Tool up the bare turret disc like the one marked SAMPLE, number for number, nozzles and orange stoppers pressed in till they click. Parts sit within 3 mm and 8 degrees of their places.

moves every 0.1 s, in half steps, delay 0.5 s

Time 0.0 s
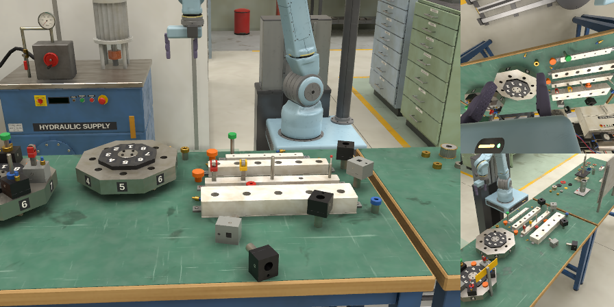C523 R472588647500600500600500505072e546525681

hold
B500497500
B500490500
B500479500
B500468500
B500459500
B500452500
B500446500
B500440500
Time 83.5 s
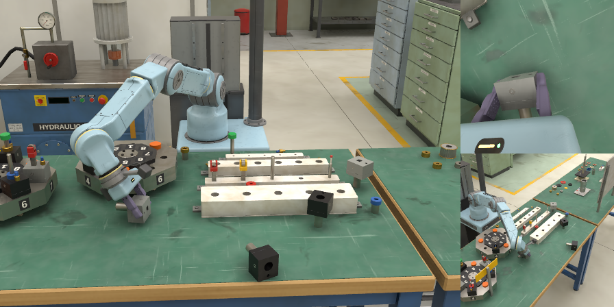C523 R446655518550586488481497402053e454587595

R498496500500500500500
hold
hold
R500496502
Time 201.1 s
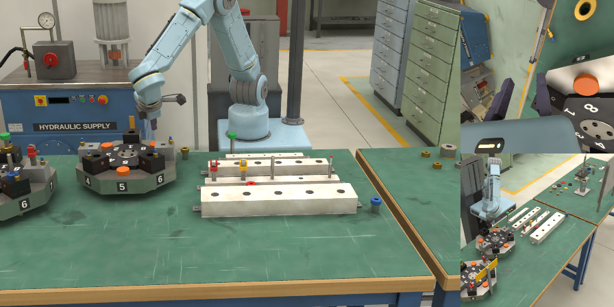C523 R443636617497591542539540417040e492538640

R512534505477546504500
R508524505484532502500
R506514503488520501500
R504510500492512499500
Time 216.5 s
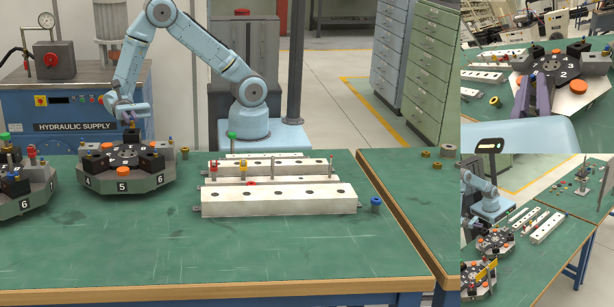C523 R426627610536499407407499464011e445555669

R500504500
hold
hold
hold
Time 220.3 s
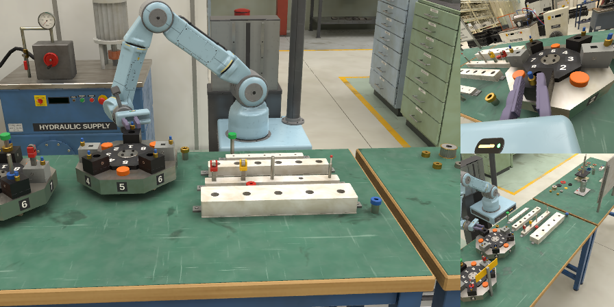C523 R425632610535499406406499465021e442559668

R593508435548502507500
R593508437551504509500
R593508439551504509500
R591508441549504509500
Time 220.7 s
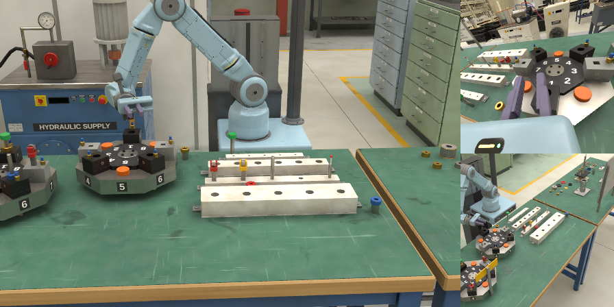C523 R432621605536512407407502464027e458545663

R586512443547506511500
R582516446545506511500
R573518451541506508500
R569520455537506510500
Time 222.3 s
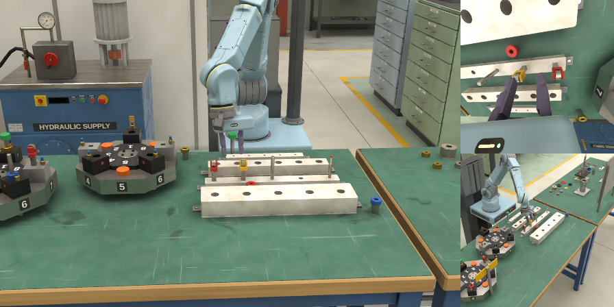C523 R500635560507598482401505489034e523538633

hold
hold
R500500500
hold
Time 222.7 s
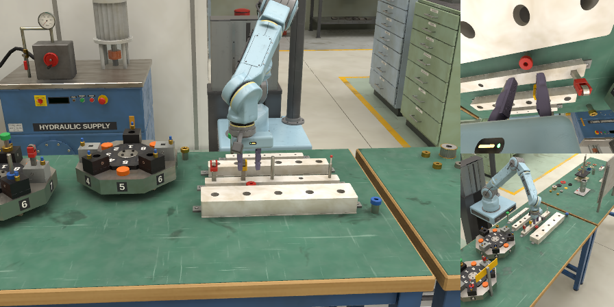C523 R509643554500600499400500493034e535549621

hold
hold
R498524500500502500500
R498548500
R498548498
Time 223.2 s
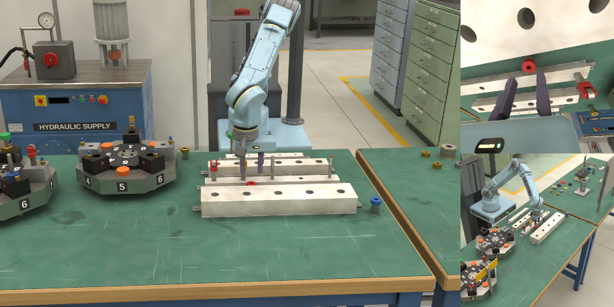C523 R510644554500600500400500493034e536550620

R500530498500500502500
R504516500
R508508501
R506502501
hold
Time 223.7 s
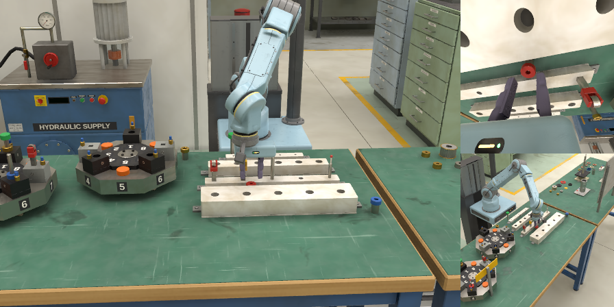C523 R510650554500600500400500494034e536554617

R500502500500502500479
R500500500
hold
hold
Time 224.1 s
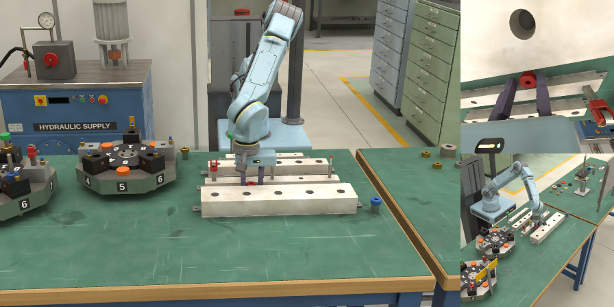C523 R511653554499600500400499494034e537555616

hold
hold
hold
hold
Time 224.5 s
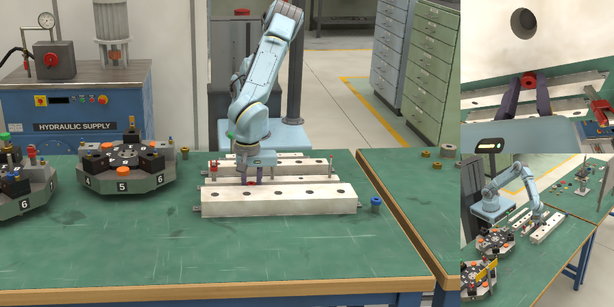C523 R511654553499600500400499495026e537555616

R498482500
R492464501
R467452505500502500500
R441448506500504500500
R415446507500506498500
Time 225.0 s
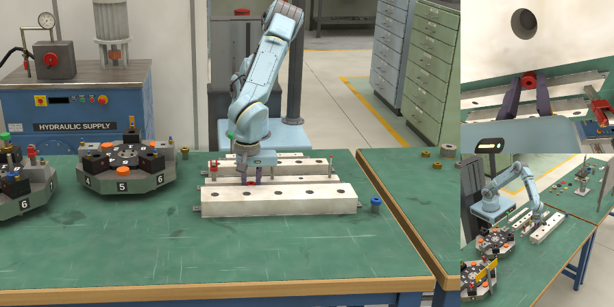C523 R511653553499600500400499495025e537555616

R401446508500506498500
R393448509502508500500
R393448509502508500500
R395448507500508500500
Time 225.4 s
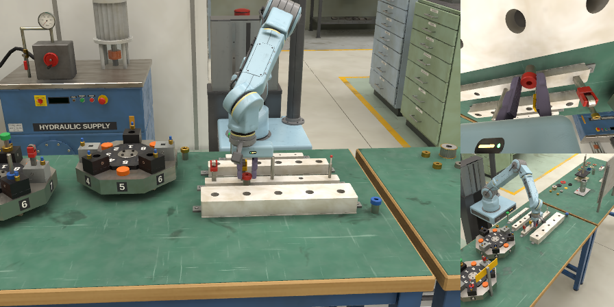C523 R506646554499600500400499496025e536552618

R393446509500508500500
R392448511500508500500
R394452509500508502500
R391462509500508502500
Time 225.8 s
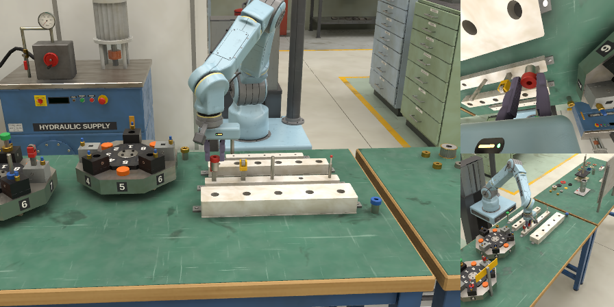C523 R481632556500600501400500502025e522549620

R387474508500508500500
R383484508500508500500
R382488510500508500500
R382490510500508500500
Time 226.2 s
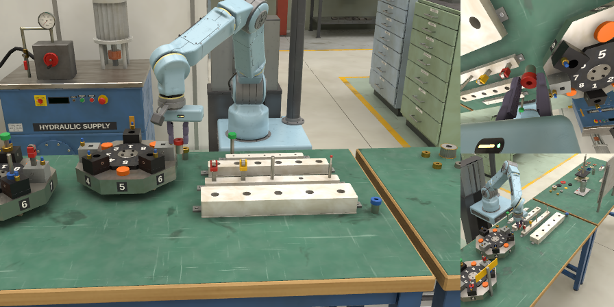C523 R461622558500600500400500507025e512549619

R384494510500508500500
R398506510500508502500
R419518508498506502500
R453530503
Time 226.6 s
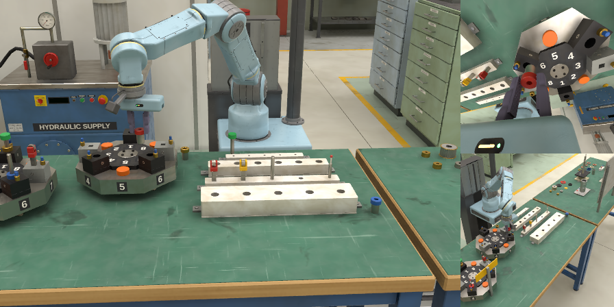C523 R435617560500600501401500513025e496554616

R482538500
R498534498
R502522500
R502510500
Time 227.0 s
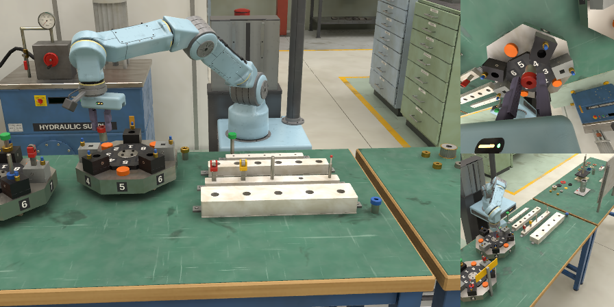C523 R410618562500600500402500520025e473569615

R500502500
hold
hold
hold
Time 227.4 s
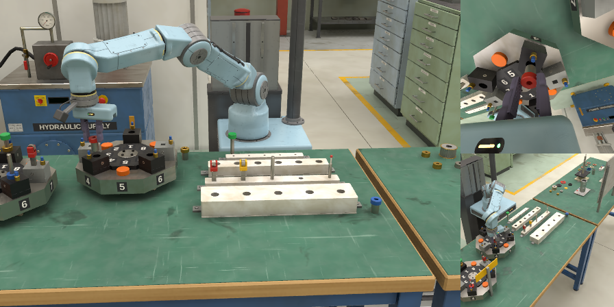C523 R408625562499600500402499520025e472571613

R500500500
R500504500
R500508500498500500500
R500510500
R502510500
R502510500
R500510500
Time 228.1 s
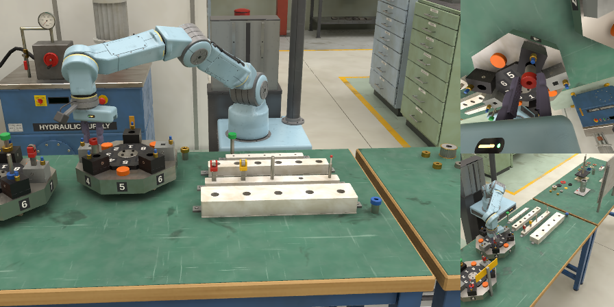C523 R408625562499600500402499520025e472571613

R500510500
R500512500
R500510500
R500510500
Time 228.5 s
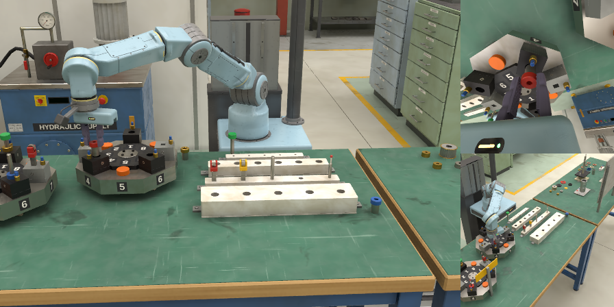C523 R408627562499600499402500520025e472571613

R500510500
R500512500
R500512500
R500512500
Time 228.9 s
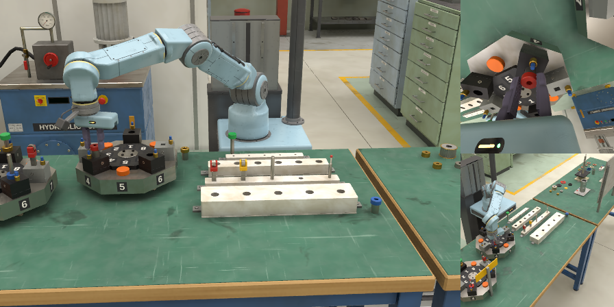C523 R408630562499600499402500520025e473572613

R500510500
R498506500
R500506500
R500508500
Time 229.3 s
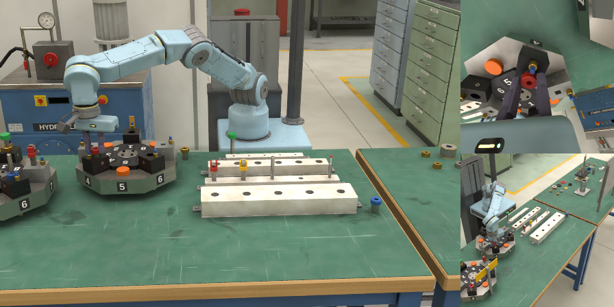C523 R408632562499600499402500520025e473572612

R500512500
R498514500
R500500500
hold
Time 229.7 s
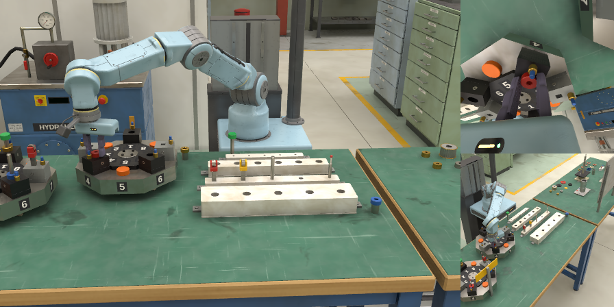C523 R408634562499600499402500520025e473573612

hold
hold
hold
hold
R498500500500500500510
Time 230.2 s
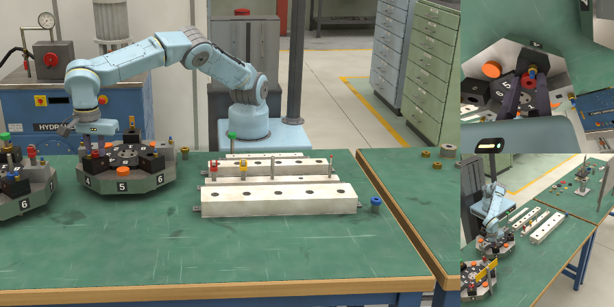C523 R408634562500600499402500520025e473573612

R498500500500500500509
R500500500
hold
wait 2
R496500500
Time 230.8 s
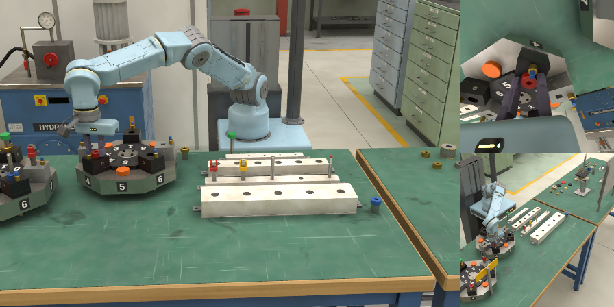C523 R408634562500600499402500520031e473573612

R494496501
R496480502
R504460500
R524450497500498500500
R551452491500496500500
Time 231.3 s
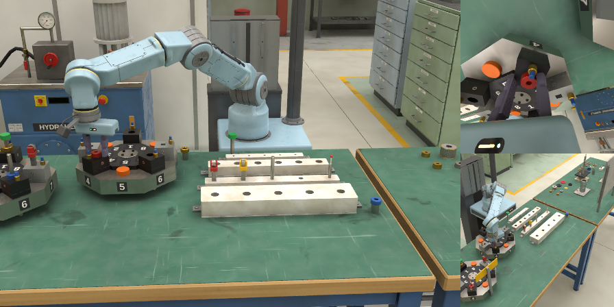C523 R408634562499600499402500520035e473573612

R584470485500492500500
R607496481502490500500
R619508478502490500500
R619508480500488500500
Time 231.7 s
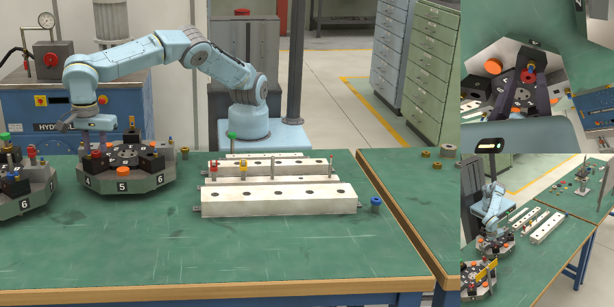C523 R408628563499600499402500520034e474570613

R618508482500488500500
R619510478500490500500
R619512478500490500500
R617514480500488498500
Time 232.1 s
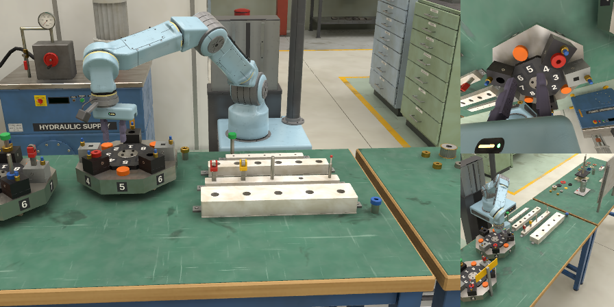C523 R424623559499600499401500514034e486562613

R619516478502488498500
R619516478502488500500
R617516480500488500500
R619516478500488500500
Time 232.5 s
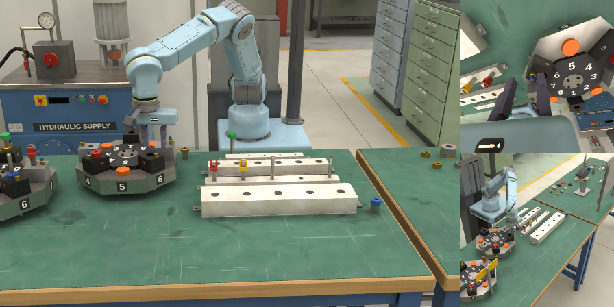C523 R451625555499600499400499506035e504554615

R617516478500490500500
R619516478500490500500
R617516480500488498500
R617516478500488498500
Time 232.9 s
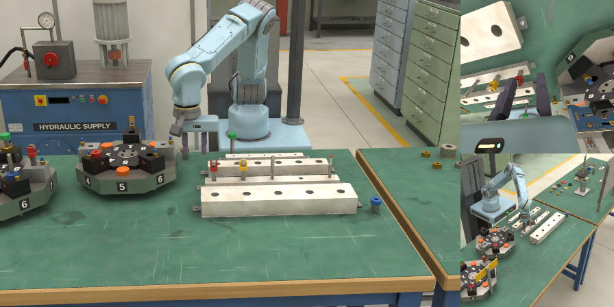C523 R480629549499600500400499496034e523552616

R617516478500488500500
R621516478500488500500e549520497
R617516478500490500500e545522497
R615514480500490500500
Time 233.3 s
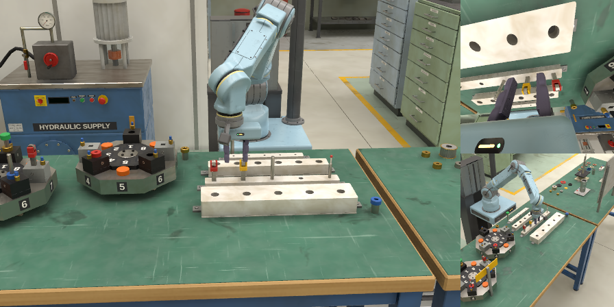C523 R506633545499600500401499487035e536553617

R617516480500488500500
R619516478500488500500
R617516478500488500500
R615516478500488500500
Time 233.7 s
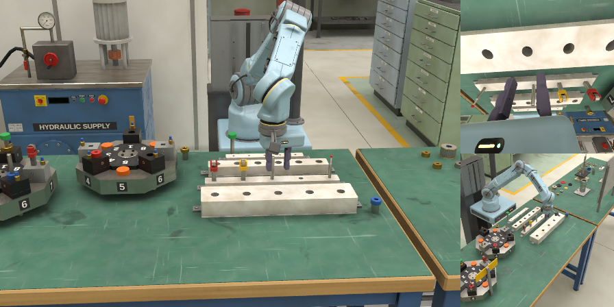C523 R529636541499600500402499479035e544556617

R607514481500490500500
R596514482498492500500
R574510488498492498500
R551508491500494498500
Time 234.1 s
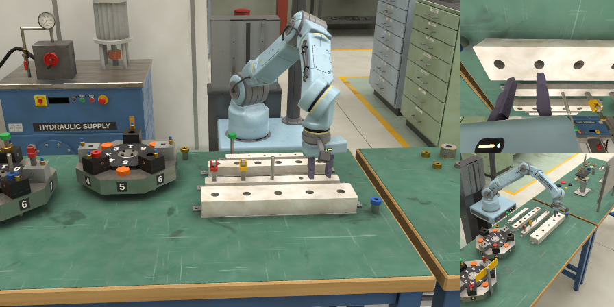C523 R558640535499600500404499470035e558567614

R533504493500496500500
R523504494
R512502499
hold
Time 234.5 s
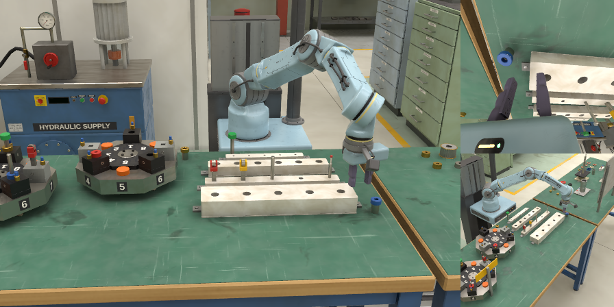C523 R581643531499600500407499463035e565578610

R500498500
hold
hold
hold
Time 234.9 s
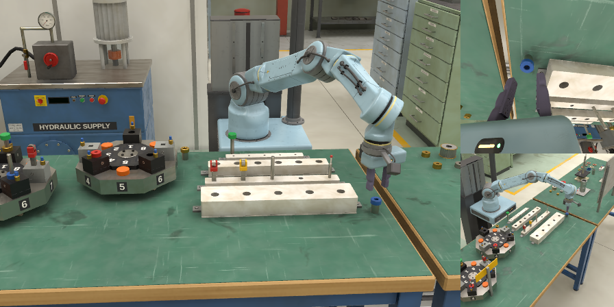C523 R588644530499600500408499461035e566583609

R500524498
R500548498
R500548500500498500500
R500530502
R502514502
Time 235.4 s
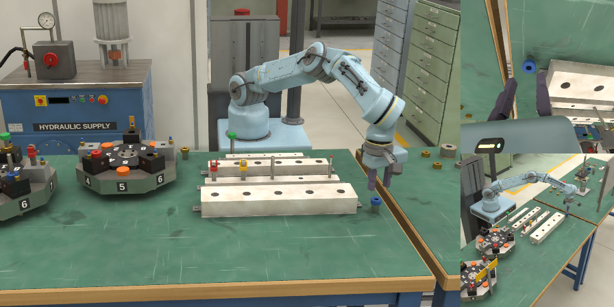C523 R588644530499600500408499461035e566583609

R506508501
hold
hold
hold
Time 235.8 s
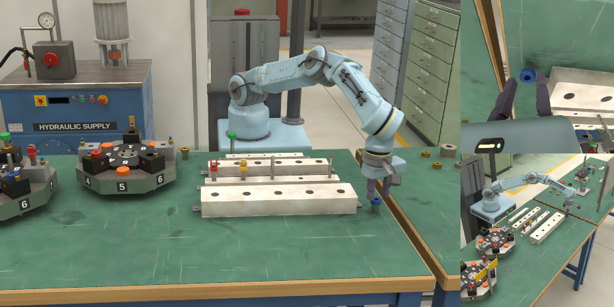C523 R588651530499600500408499461035e567585608

R500502500500500500478
hold
hold
hold
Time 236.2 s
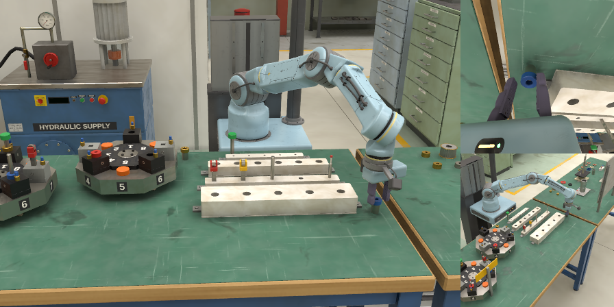C523 R589653530499600499408499460035e568586608

hold
hold
hold
hold
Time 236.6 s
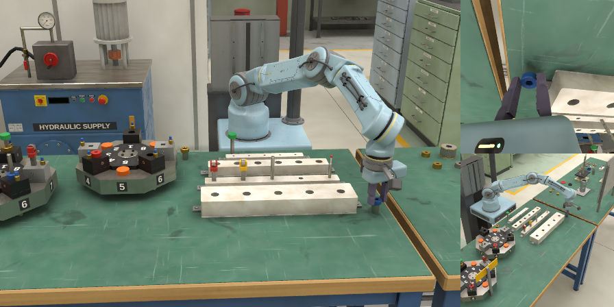C523 R589654530499600499408499460026e568586608

R498480502
R492460501
R475440505
R453434511
R422440518
R399458522500498500500
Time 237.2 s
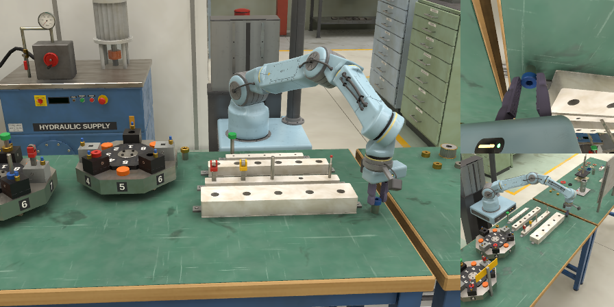C523 R589653530499600500408499460026e568585608

R387472524
R383476526502498500500
R385478526502498500500
R385480526500498500500
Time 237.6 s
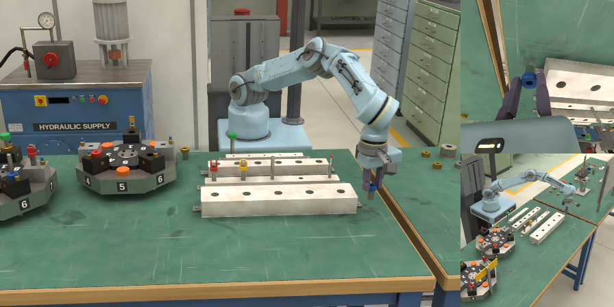C523 R581640532500600499408499460026e563573612

R383480526500498500500
R383480524500498500500
R385480524500498500500
R385478526
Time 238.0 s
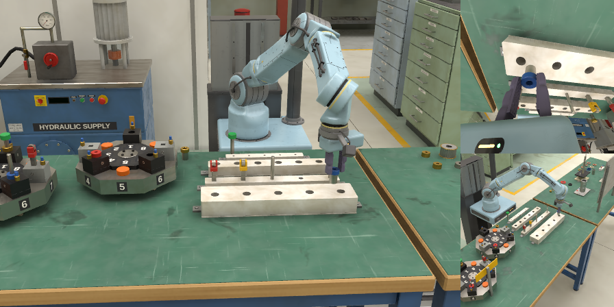C523 R556634537500600499409499459026e553560617

R383480526502498500500
R383480526
R383478526500498500500
R385478526
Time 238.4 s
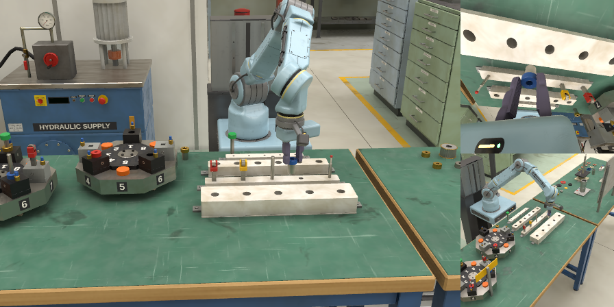C523 R533630542500600499410499457026e544553620

R383480524500498500500
R383480524
R385480524500498500500
R385480526e435500503
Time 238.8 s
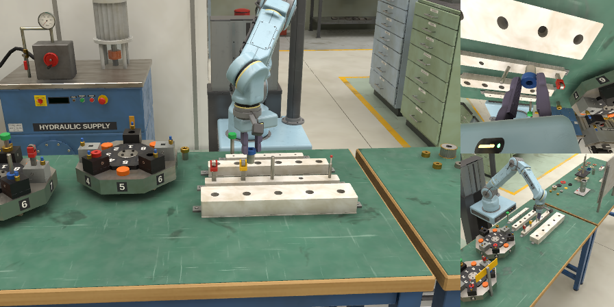C523 R504625549500600499410500456026e528547623

R383480526500498502500
R387482524
R399492522500498500500
R414506517
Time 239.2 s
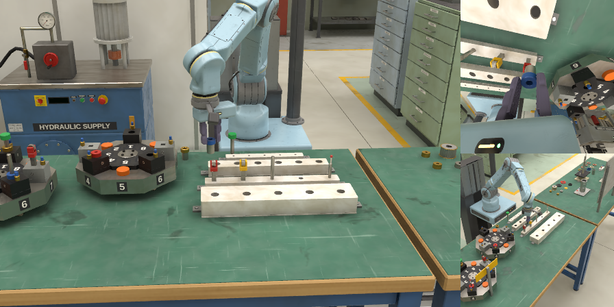C523 R482621553500600499411500455026e519545623

R449524511
R484538502
R500532500
R500524500
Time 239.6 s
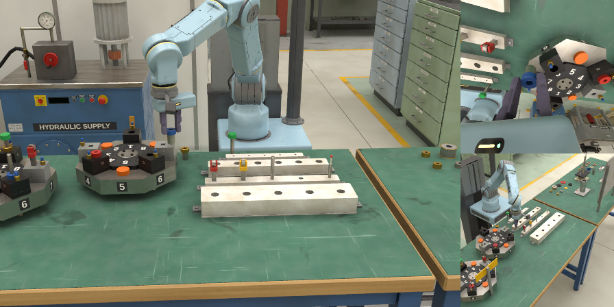C523 R453617560500600499412499453026e502547623

hold
hold
hold
hold
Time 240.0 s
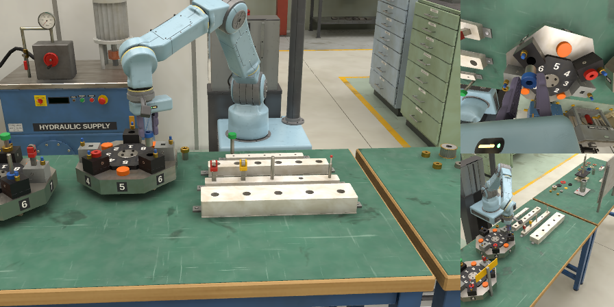C523 R444622562500600499412500453026e498550621

hold
R502502500
R502504498
R502508498
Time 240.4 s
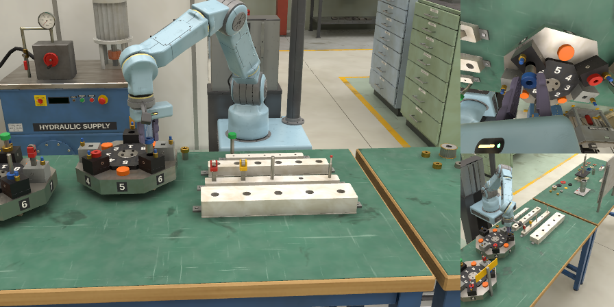C523 R444625562500600499412500453026e497551620

R502510500
R502510500498500500500
R500510500
R500510500
R500512500
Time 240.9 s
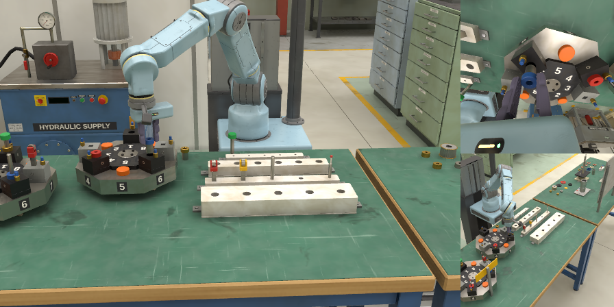C523 R444626562500600499412499453026e498551620

R500510500
R500510500
R500512500
R500512500
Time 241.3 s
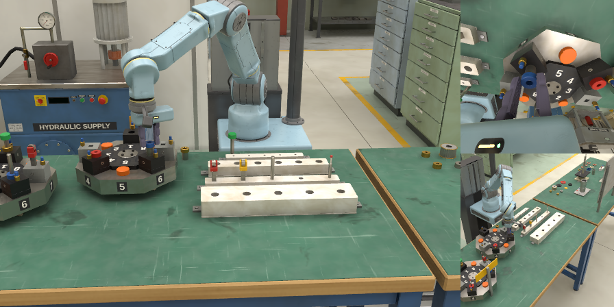C523 R444628562500600498412499453026e498551620

R500510500
R500510500
R500512500
R500510500
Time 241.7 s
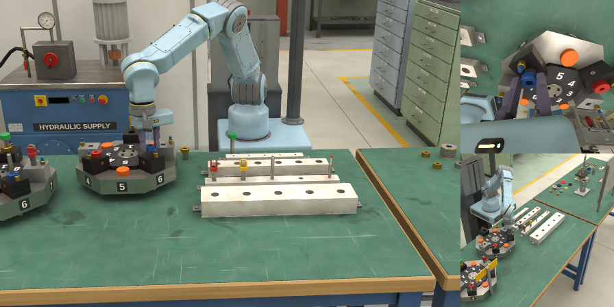C523 R444631562500600498412499453026e497552619

R500508500
R500508500
R500510500
R500500500
